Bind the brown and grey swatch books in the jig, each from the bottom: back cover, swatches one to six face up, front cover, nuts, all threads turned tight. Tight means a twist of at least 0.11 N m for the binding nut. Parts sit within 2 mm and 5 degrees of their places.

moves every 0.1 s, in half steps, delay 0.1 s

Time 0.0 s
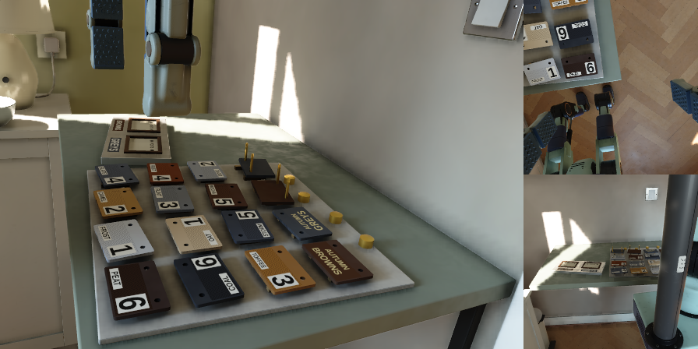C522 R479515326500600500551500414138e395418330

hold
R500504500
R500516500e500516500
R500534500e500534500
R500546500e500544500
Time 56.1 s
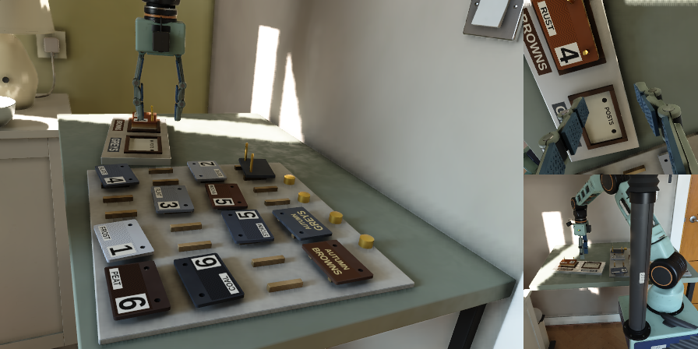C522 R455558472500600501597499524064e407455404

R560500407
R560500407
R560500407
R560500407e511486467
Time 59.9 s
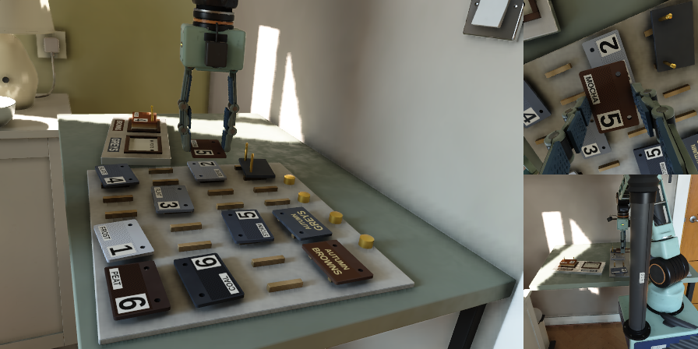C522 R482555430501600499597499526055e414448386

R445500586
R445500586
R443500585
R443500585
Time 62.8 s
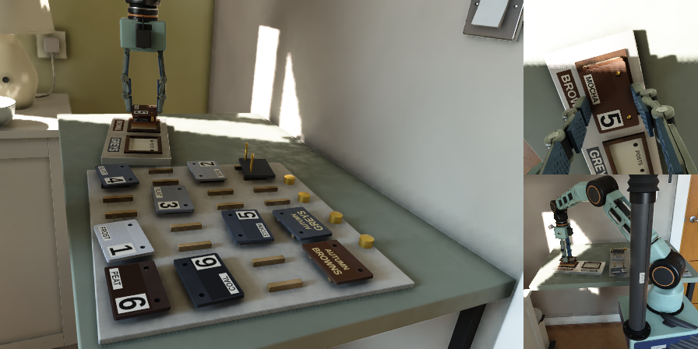C522 R439560498503600500597497524055e402467420

R500500500
hold
hold
hold
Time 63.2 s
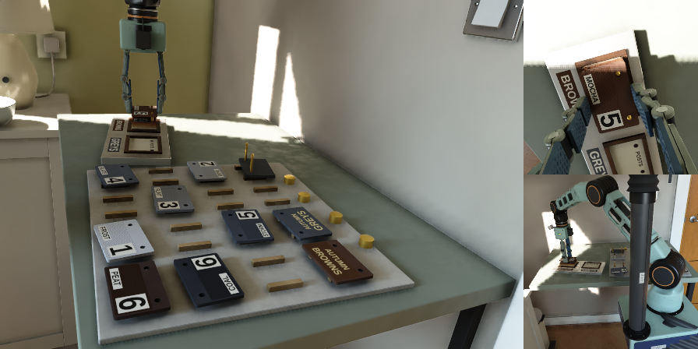C522 R439560498503600500597497524055e402467419

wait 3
R500498500501500502500
R500496500505500503500
hold
R498502501
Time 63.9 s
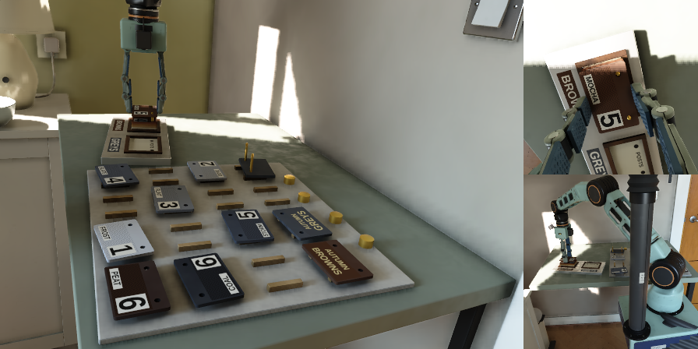C522 R439560498501600503597498524055e403466418

R498508501
R500512500497500500500
R500512500
R500512500497500500500
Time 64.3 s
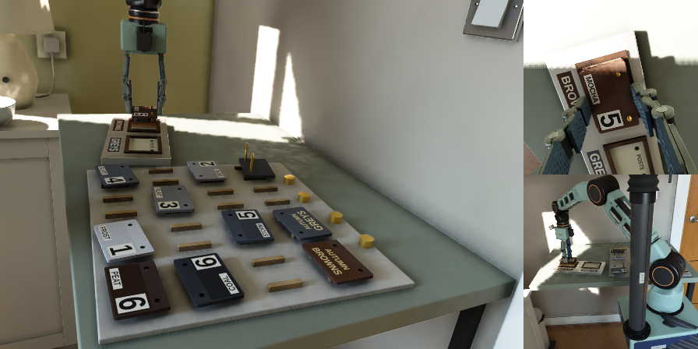C522 R439562498501600502597499524055e403467419

R500508500
hold
hold
hold
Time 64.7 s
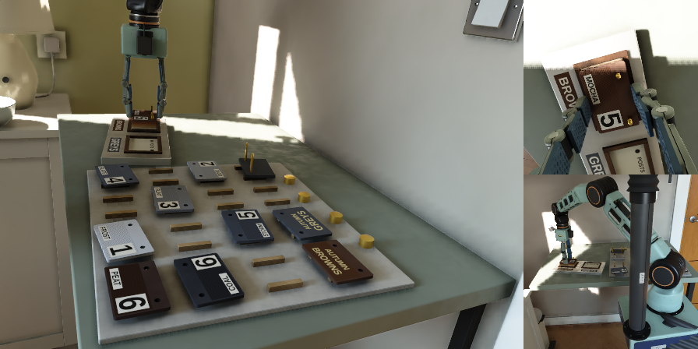C522 R439563498501600501597499524055e403468420

R500500500500500500510
R500500500500500500509
hold
hold
R500494494
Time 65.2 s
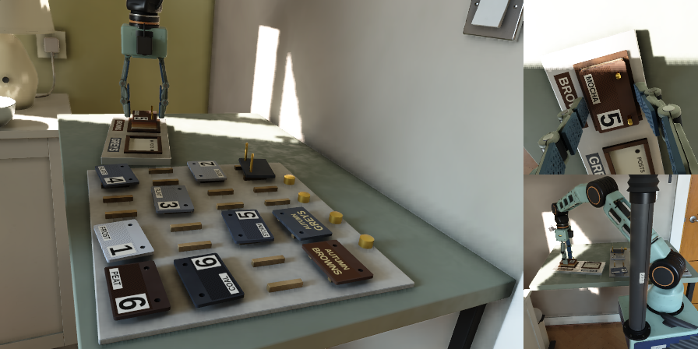C522 R439563498501600501597499524064e403468420

R501480486
R509472464
R517480430
R522490408498498501500
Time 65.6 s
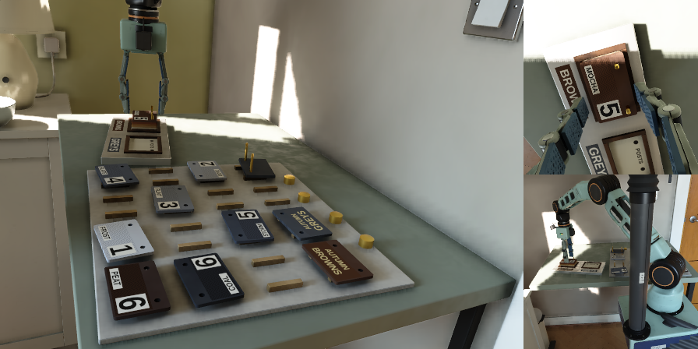C522 R440559492501600501597498524064e403461413

R525496400
R525498400498498501500
R524500398500496500500
R526500397499496498500
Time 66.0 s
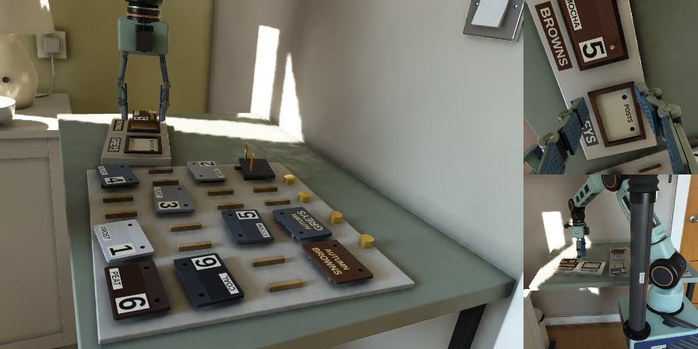C522 R445558471501600501597499526064e403451398

R526500397497496500500
R525500400498496501500
R526500397498496501500
R524500398497496500500
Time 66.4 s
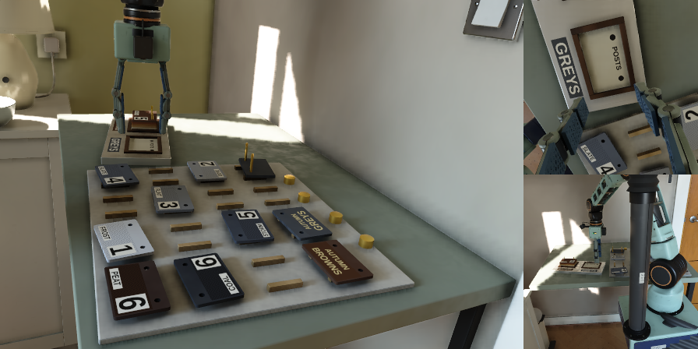C522 R450558451501600501596499528064e403446387

R525500400497496500500
R525500400498496501500
R525500400498496501500
R524502398497496500500
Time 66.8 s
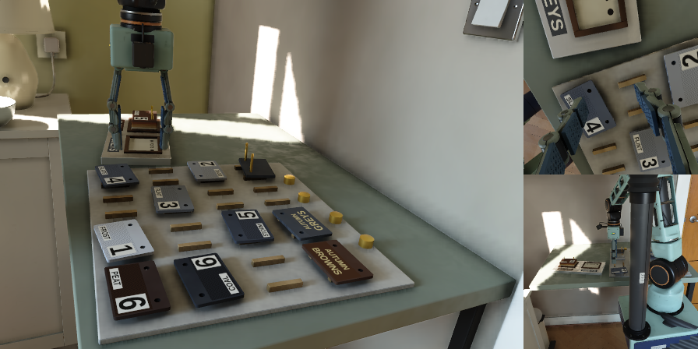C522 R456558425500600501595499532064e401441371

R524500401499496498500
R525500400500496500500
R527500399498496501500
R525502400497496500500
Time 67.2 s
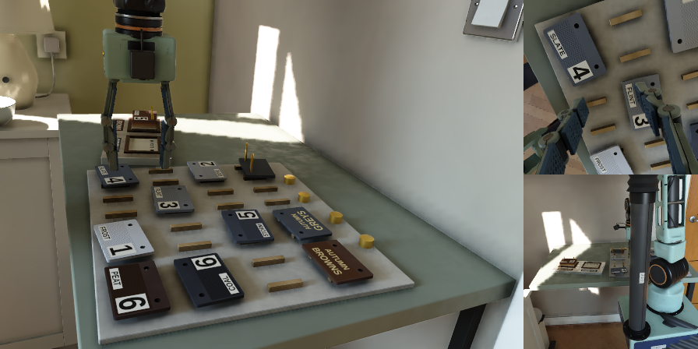C522 R460558406500600501594499535064e399440362

R524500398497496500500
R525500400500496500500
R525502400498496501500
R527502399497496500500
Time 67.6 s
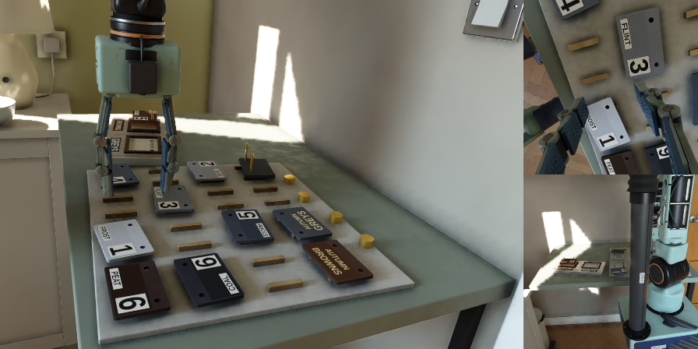C522 R466558381500600501593500538064e396439355

R527502399499496498500
R525504403499496498500
R526508404
R524514417
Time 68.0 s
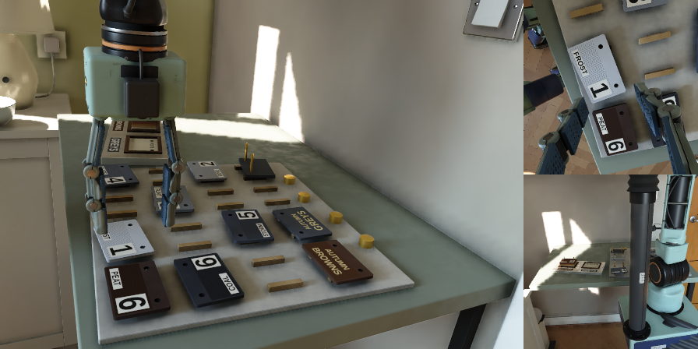C522 R471559358500600501591500541064e399439355

R516522442
R510520465
R505510488
hold
